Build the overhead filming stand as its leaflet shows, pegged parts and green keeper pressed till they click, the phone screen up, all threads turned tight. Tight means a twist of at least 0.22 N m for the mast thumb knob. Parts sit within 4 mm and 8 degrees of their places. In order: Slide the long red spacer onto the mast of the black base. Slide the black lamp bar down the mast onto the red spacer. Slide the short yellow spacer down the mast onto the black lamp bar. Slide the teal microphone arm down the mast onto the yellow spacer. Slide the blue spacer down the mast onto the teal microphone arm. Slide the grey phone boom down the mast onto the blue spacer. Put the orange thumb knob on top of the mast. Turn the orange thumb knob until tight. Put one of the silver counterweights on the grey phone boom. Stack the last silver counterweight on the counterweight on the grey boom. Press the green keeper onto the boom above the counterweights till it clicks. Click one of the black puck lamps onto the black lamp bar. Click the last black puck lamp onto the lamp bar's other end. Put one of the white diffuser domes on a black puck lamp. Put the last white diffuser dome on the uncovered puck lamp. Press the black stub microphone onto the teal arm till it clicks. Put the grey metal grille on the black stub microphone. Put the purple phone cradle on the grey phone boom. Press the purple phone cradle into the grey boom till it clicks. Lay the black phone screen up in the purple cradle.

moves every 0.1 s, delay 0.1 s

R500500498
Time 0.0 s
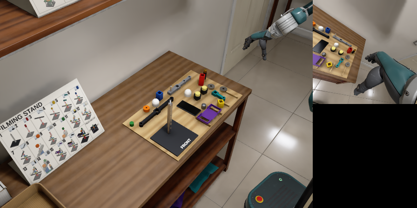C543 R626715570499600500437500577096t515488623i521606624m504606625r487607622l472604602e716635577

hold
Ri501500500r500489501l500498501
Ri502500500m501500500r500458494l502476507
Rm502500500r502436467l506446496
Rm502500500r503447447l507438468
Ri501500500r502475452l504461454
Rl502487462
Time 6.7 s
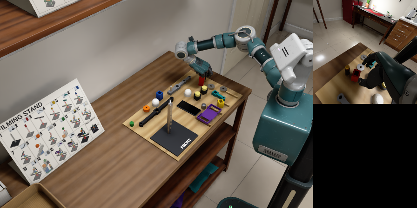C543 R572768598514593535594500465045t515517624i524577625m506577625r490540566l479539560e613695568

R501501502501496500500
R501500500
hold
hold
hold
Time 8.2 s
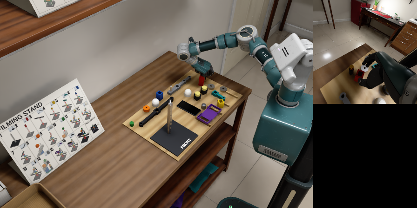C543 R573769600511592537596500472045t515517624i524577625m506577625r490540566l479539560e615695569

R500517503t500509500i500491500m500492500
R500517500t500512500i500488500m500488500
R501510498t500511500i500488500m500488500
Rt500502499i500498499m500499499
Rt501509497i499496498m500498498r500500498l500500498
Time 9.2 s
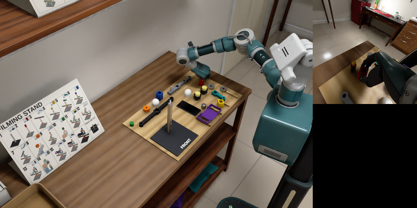C543 R573777602511592538596500472024t515528623i524567625m506568624r490540563l479539557e612700568

R498473494500503501500r500500497l500500498e501488500
R491463482500511500500e494485496
R484460469501519500500i499490498r500501497l500501498e485487493
R477464458501524500500e478489490
R475469453500528500500t502519494r500501498l500501498e473485486
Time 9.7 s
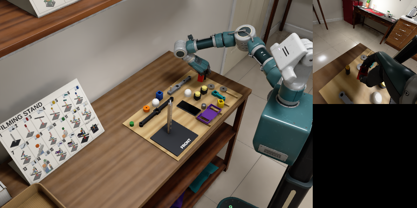C543 R569762595516592536591501458024t515528624i523566625m506567624r490540559l479540554e611693567

R473471451499530500500e472481483
R474472451500530500500e476482484
R474472451500530500500r500501499l500501499e482488487
R474472451500530500500e487492490
R474472451500530500500e492492492
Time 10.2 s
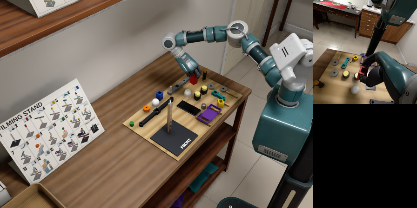C543 R555746568532592523556501417024t515528624i524567625m506567624r490541557l478541552e599684559

R474472451500530501500r499501499e497494496
R475472451500531501500e501497500
R475472451499531501500e503499502
R475473451499530501500e504500503
R475473451500530500500e505504504
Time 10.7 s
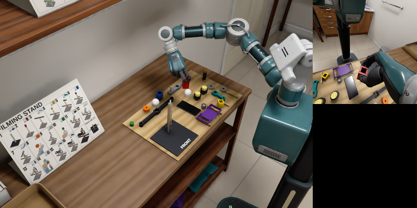C543 R541731542539592502504501400024t515528624i524567625m506567624r490542556l478542551e598680558

R475473450500531500500e505510506
R475473451500531501500e504512506
R476474454500530501500
R478478458500527501500
R485490469500519501500
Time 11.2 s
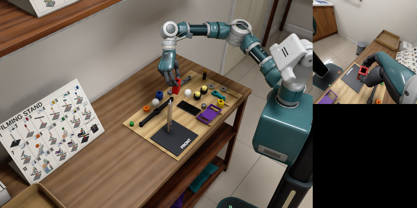C543 R527717515535592482450501413024t515528624i524567625m506567624r489543556l478542551e600682559

R492504482499510501500
R496509493500505501500
R499507498500502501500
hold
hold
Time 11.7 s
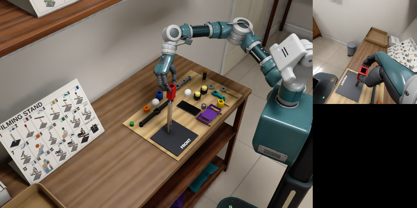C543 R522716506530592475435501424024t515528624i524567625m506567624r489543556l478542551e600681559

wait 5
R500500498
hold
hold
hold
R501501499499501499500
R500503500497502499500
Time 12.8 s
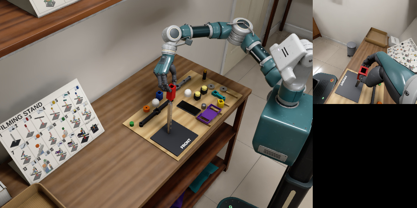C543 R522717506530592475435500424024t515528624i524567625m506567624r489543556l478542551e600681559

R499505500497502499500
R500505500
R500504499e500500500
R501504498
R501505498
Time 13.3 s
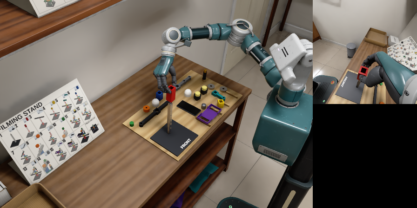C543 R522719507530591471433499426024t515528624i524567625m506567624r489543556l478542551e600683560

R500505499t503518495i499489497m499492498
R500505499
R501505498
R501505498
R501505498
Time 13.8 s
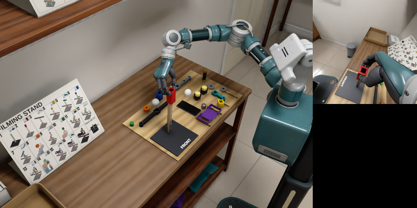C543 R522722507530591471433499426024t516528624i524566625m506567625r489543556l478542551e601684560

R500505499
R500504499
R500505499
R500507498
R500499499
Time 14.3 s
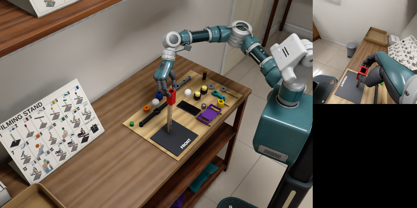C543 R522724506530591471433498426024t517527624i524566625m506566625r489543556l478542551e600685561

Rt499519495m500493498
hold
hold
hold
hold
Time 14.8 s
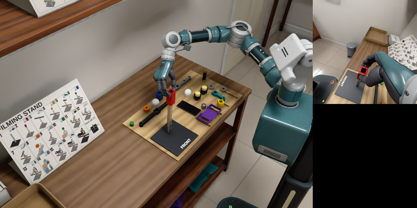C543 R522724507530591471433499426024t515528624i524566625m506567625r489543556l478542551e600685561

R501492499
R501485499
R501484498t503519494
R500487498
R500491498
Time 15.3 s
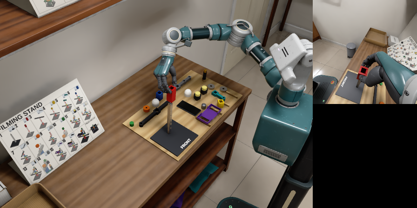C543 R522718507530591471433499426024t515528624i524566625m506567625r489543556l478542551e601683560

R500495498
hold
hold
R501499499
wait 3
R500501498
R499503498502501500500
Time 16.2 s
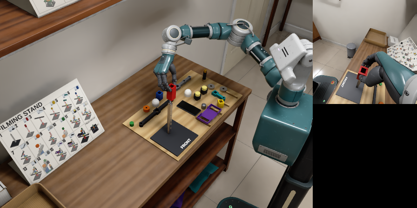C543 R522717507530591471433499426024t516528624i524566625m506567625r489543556l478542551e600682560

R500504498
R500504498501500501500
R501505498
R501505498e500500500
R500505498
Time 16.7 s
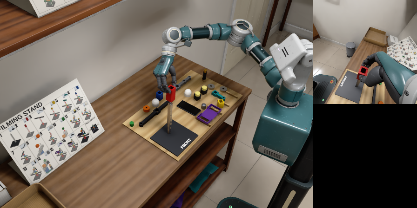C543 R522719507529592473433500426024t516528624i524566625m506567625r489543556l478542551e600683560

R500505498
R501505499
R501505499
R500505499
R500505498
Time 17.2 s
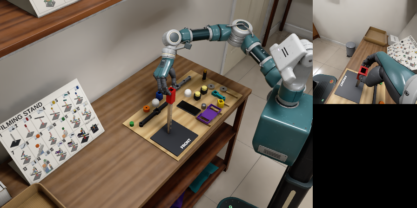C543 R522721507529592473433500426024t516528624i524566625m506567625r489543556l478542551e601684560

R500504498
R501504499
R501505499
R501505498
R500505498
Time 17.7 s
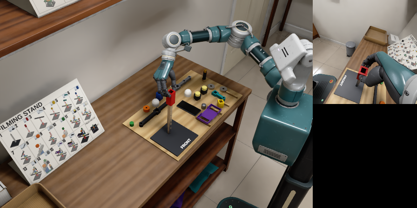C543 R522725507529592473433500426024t516528624i524566625m506567625r489543556l478542551e601685561

R500504498
R501503498
hold
hold
R500500499
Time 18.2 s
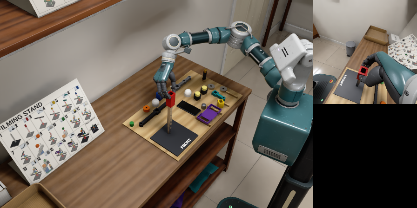C543 R522727507529592473433500426024t516528624i524566625m506567625r489543556l478542551e601686561

hold
R500506498
R501518498e499506501
R501530499
R500537499
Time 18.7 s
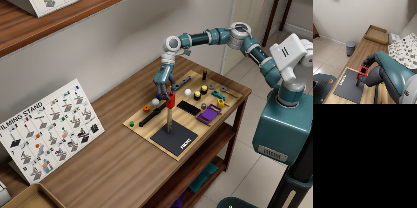C543 R522729507529592473433500426024t516528624i524566625m506567625r489543556l478542551e600687561

R500541498
R501542498e497518501
R501541499
R501541498
R501542498
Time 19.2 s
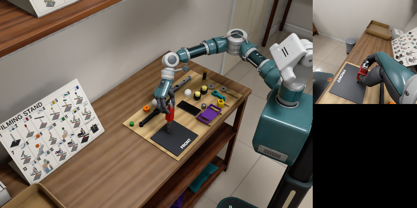C543 R522750507530592473433500426024t516528624i524566625m506567625r489543556l478542551e599697562

R500541499i498489496e496519498
R500535499
R500525498
R501516498
R501508499
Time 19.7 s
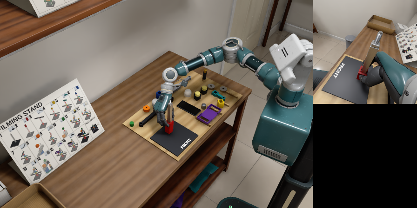C543 R522772507530592473433500426024t516528624i524566625m506567625r489543556l478542551e597707561

R501503499t501509498i499494499m500496499
Rt500499500i500499500m500499500
Ri500501500m500501500
Rt500499500i500502500m500502500
Rt500499500i500502500m500503500
Rt500498500i500503500m500503500
